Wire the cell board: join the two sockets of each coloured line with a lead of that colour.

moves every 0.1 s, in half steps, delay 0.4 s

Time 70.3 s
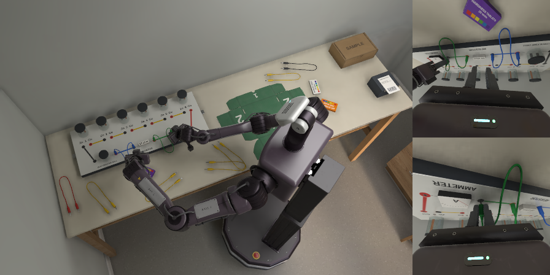C563 R450928470455576546428500431010e564877453 L414904429493576564401500489020e471842330

R503532500
R503532500
R503530500
hold
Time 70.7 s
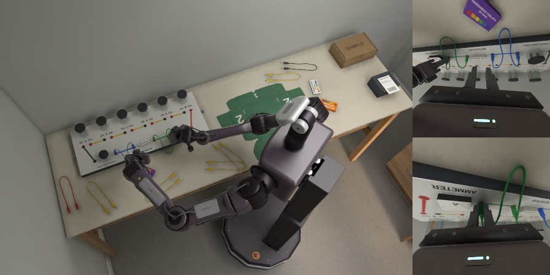C563 R450929470455576547427500431010e563877452 L415904428493576564401500489020e471841330

R503524500
R504514502
R504506502
R503496500
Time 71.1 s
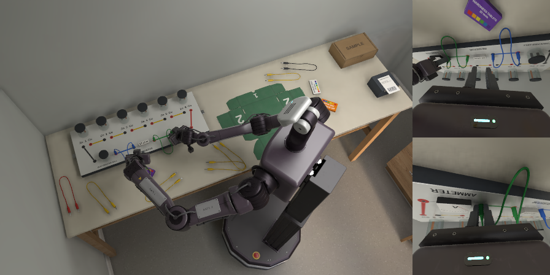C563 R450931470454575548427500431010e563876451 L415904428493576564401500489020e471842330

R503494500
hold
hold
hold
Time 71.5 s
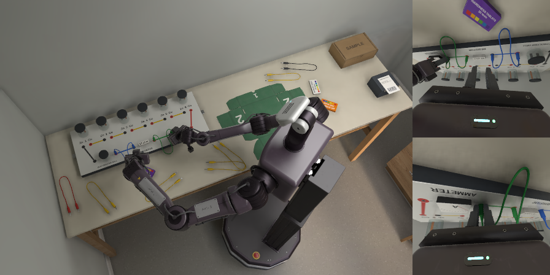C563 R450931470456576547427500431010e563877452 L414904429493576564401500489020e471842330

R503496500
R503498500500500500510
hold
hold
hold
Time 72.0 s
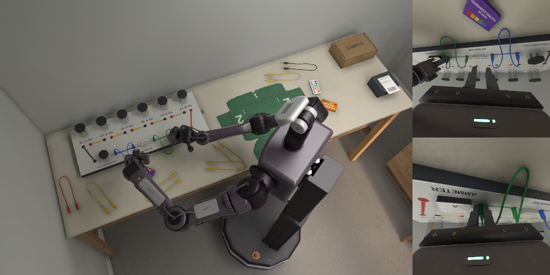C563 R450931470456577546428500431010e564877452 L414904428493576564401500489020e471841329

hold
hold
R504498499 L506498501500502503500
R507488497 L509498505496506511500
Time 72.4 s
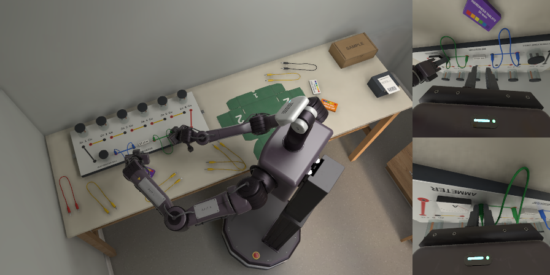C563 R450931470456577546428500431020e563877452 L414904429493576564401500489020e471841330

R514472492 L516498513493514523512
R520444484 L528498532485530545500
R527420479 L542502549477544564500
R532426492 L549502558472550574500e490490529
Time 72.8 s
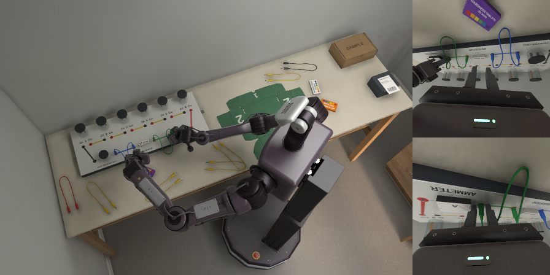C563 R450930470456577546428500431020e563877452 L414904429492577564401498490020e471841329

R536446512502498499500 L550502560465552574500
R541468544507482492500 L550500560459552571500
R548488572512464486507 L552502561454552568500
R559496589521442478500 L550502560447552565500
